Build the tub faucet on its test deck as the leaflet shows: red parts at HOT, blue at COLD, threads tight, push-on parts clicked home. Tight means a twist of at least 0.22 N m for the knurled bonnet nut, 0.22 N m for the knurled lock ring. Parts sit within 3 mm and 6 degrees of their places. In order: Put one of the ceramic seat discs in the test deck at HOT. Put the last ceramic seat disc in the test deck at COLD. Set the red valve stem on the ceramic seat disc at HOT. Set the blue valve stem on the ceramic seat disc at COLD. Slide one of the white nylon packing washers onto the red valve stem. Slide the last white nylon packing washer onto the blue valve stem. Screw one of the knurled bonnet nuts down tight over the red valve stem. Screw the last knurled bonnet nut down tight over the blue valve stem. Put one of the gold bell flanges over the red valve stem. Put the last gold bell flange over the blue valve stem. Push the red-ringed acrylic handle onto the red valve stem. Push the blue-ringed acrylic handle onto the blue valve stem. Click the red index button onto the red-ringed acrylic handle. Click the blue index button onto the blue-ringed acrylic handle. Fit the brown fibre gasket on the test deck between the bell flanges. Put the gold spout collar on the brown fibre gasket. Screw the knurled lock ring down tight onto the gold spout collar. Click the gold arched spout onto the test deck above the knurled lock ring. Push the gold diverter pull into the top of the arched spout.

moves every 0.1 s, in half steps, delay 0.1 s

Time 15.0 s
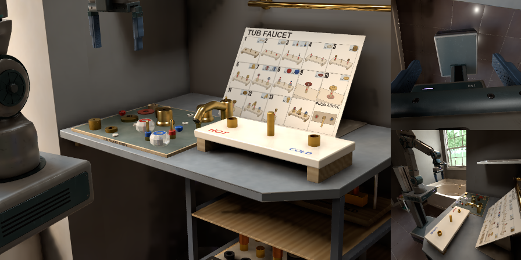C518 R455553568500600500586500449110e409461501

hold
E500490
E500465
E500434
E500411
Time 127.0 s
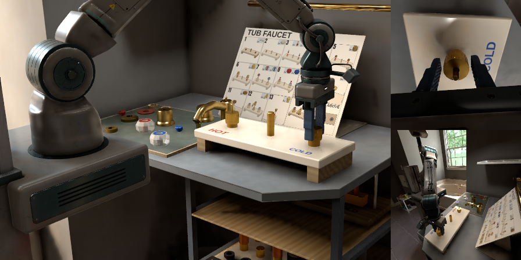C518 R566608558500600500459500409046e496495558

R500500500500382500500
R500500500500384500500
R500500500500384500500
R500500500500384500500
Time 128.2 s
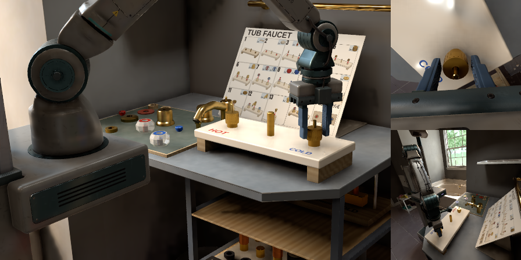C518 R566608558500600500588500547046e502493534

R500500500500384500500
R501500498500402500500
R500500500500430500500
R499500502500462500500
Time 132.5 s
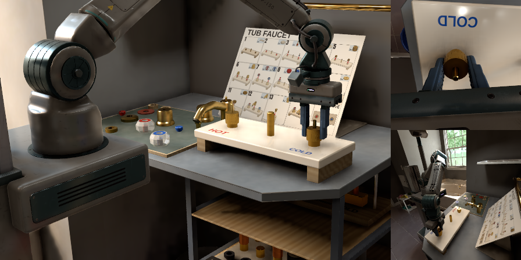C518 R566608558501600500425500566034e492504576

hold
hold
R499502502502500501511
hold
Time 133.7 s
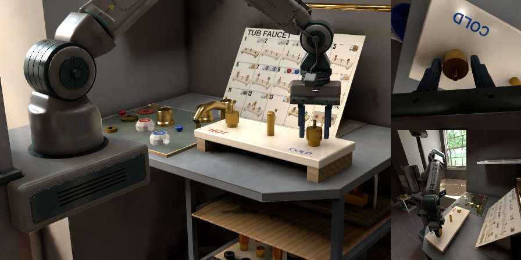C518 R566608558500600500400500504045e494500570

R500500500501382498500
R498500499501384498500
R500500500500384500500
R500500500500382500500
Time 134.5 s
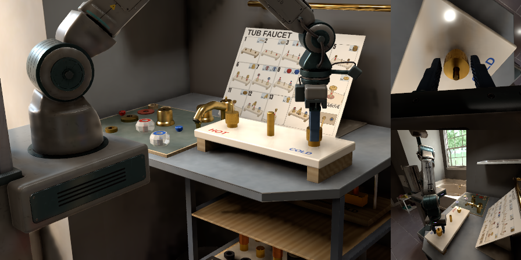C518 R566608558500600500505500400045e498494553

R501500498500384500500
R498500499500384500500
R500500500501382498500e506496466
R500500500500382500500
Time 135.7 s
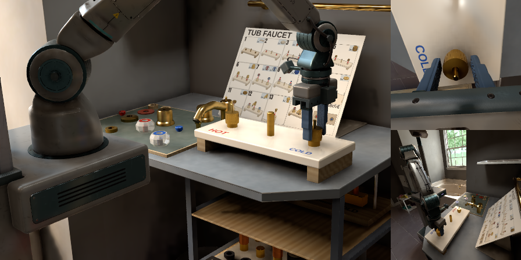C518 R566608558500600500558500582045e504494530

R500500500500440500500
R500500500500470500500
hold
R500500500500498500500
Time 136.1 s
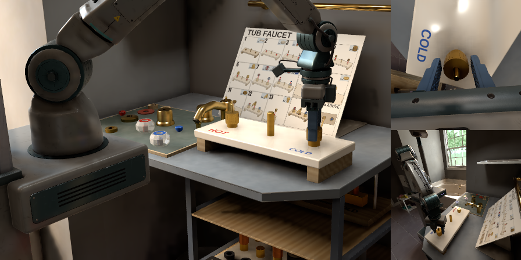C518 R566608558500600500532500595045e504495527

R499500502500500500460
R500500500500500500460
R500500500500500500465
hold
hold
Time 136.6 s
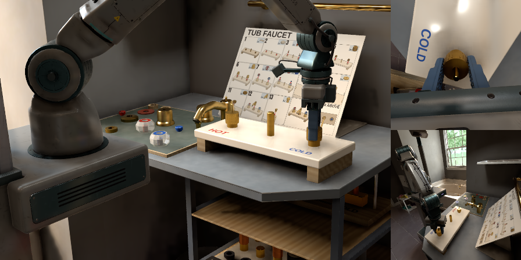C518 R566608558500600500532500595035e504495527

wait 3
R500500500500544500500
R500500500500588500500
R500500500500610500500
R500500500500612500500
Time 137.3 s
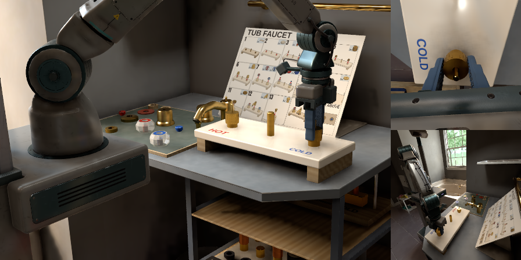C518 R566608558500600500573500569035e503494532

R498500499500612500500
R498500499500612500500
R498500499500612500500
R498500499500612500500
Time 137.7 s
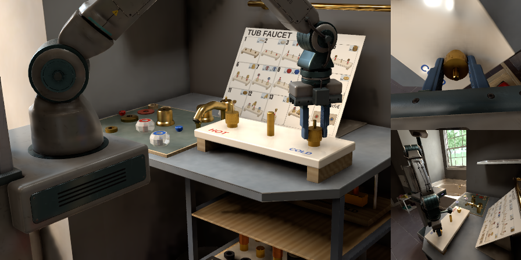C518 R566608558500600500600500496035e501493539

R498500499499612502500
R497500500499612502500
R497500500499610502500
R497500500499610502500
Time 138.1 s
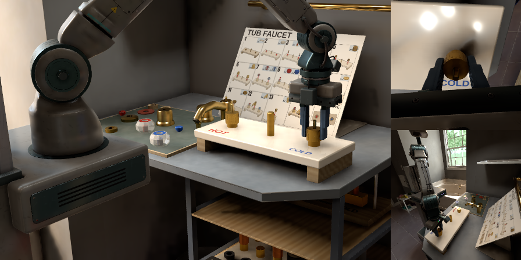C518 R566608558500600500568500427035e499493547

R497500500499612502500
R497500500500612503500
R497500500500612503500
R497500500500612500500
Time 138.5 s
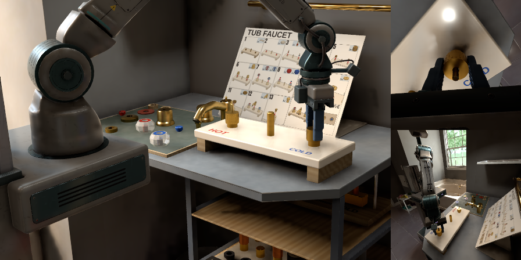C518 R566608558500600500496500400035e497494554

R497500500500612500500
R497500500500612500500e490514545
R497500500502610501500
R496500502502610501500
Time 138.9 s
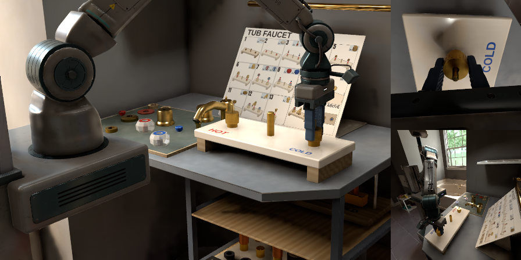C518 R566608558500600500426500433035e495497563

R498500503502612501500
R499500502499612502500
R499500502499612502500
R499500502502612501500
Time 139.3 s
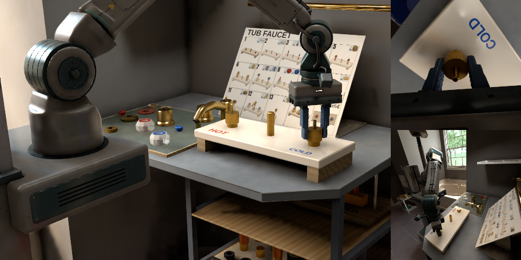C518 R566608558500600500400500505035e494500570

R499500502502612501500
R499500502500604503500
R499500502500568503500
hold
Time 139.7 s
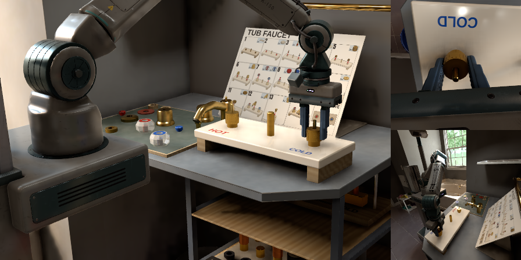C518 R566608558500600500426500567035e492504576

hold
hold
R499500502500500500510
hold
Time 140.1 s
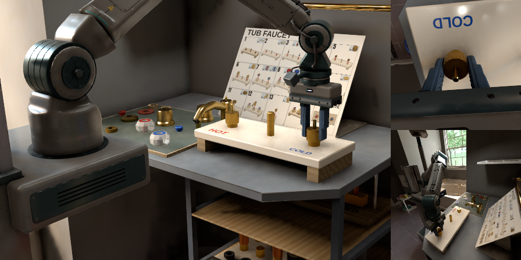C518 R566608558500600500427500568045e492504576

hold
hold
R500500500502474501500
R500500500500430500500
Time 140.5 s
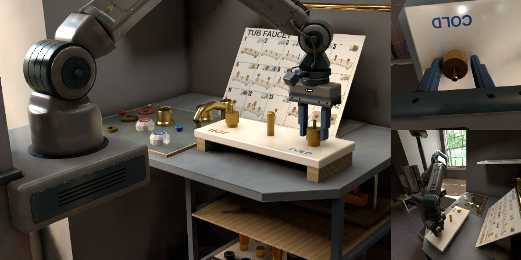C518 R566608558500600500423500564045e492504576

R501500498500396500500
R500500497500384500500
R500500500500384500500
R499498502500384500500e506482469
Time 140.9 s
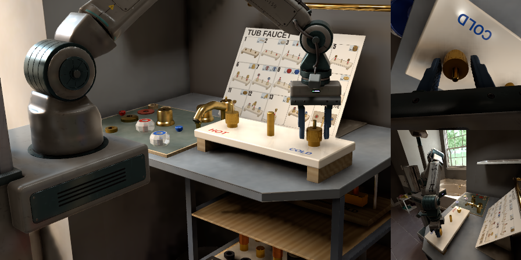C518 R566608558500600500400500493045e494499568

R499500502500382500500
R500500500500382500500
R500500497500384500500
R500498497500384500500
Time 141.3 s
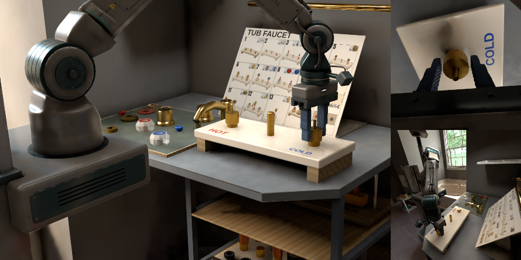C518 R566609558500600500438500422045e496496561

R500498500500384500500
R500500500500382500500
R500500500500382500500
R500500500500384500500
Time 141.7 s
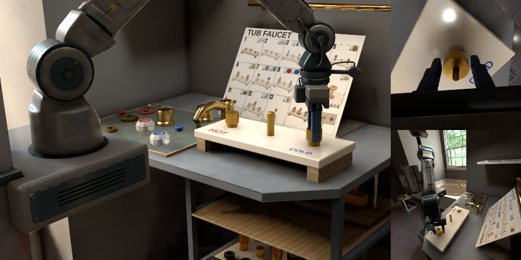C518 R566608558500600499516499401045e498494553

R500500500500384500500
R500500500502384501500
R500500500500384500500
R500498500500384500500
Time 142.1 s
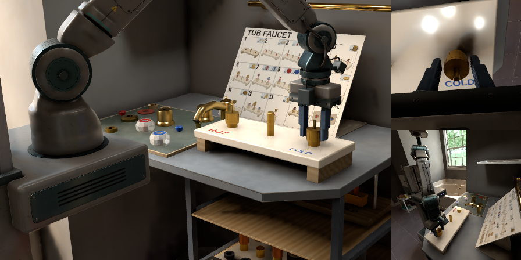C518 R566608558500600500583500445045e500493545

R500500500500382500500
R500500500501382498500
R498500499501384498500
R500498500500384500500
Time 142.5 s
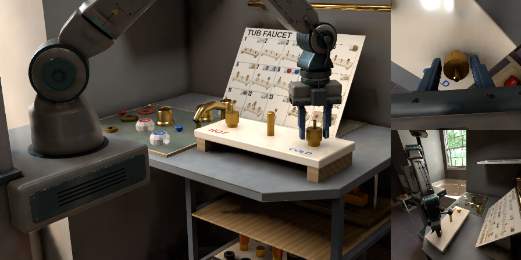C518 R566608558501600500597499524045e502493536

R500500500500384500500
R500502500500384500500
R498500499500398500500
R500498500500424500500
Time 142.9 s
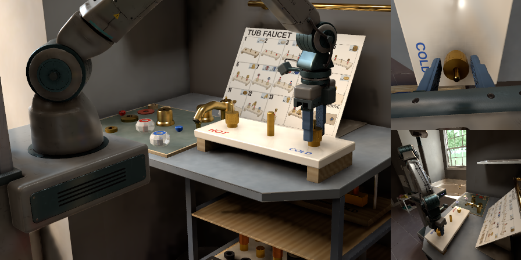C518 R566608558500600500551500586045e504494529

R500500500500454500500
R500500500
hold
hold
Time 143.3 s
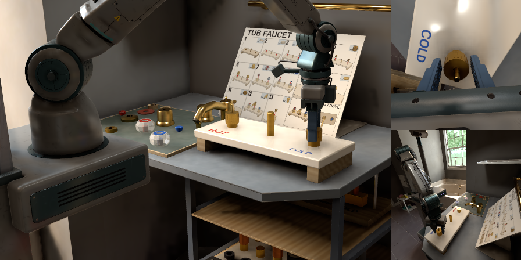C518 R566608558500600500532500595045e505495527

R500500500500500500460
R500500500500500500460
R500500500500500500465
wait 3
R500500500500546500500e493494522
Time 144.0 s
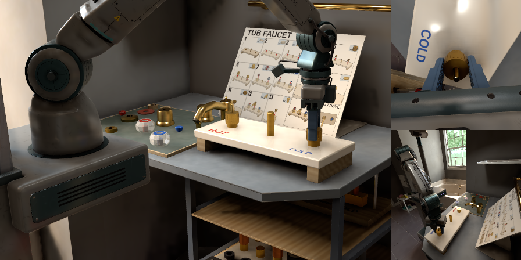C518 R566608558500600500532500595035e505495527

R500500500500592500500
R500500500500616500500
R498500499500618500500
R498500499500618500500
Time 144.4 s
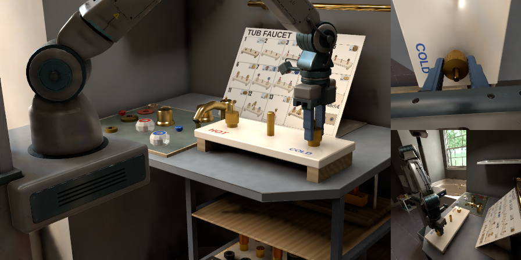C518 R566608558500600500581500559035e502493534

R498500499500616500500
R498502499500616500500
R498502499500616500500
R498502499499618502500
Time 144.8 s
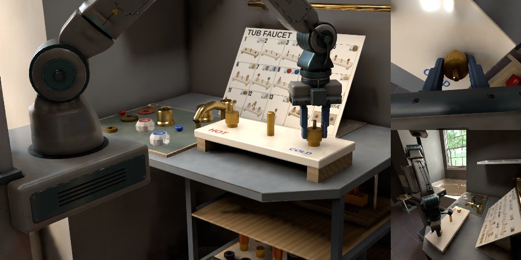C518 R566608558500600500598500480035e500493542

R498502499499612502500
R498500499499586502500
R498500499500558500500
R498500499500542500500
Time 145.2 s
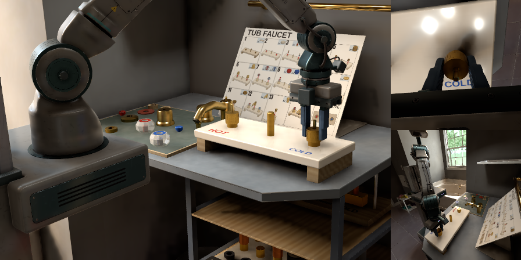C518 R566608558501600500563500422035e499493548

R498500499500540500500
R498500499500538500500
R498500499502542501500
R497502500502568501500
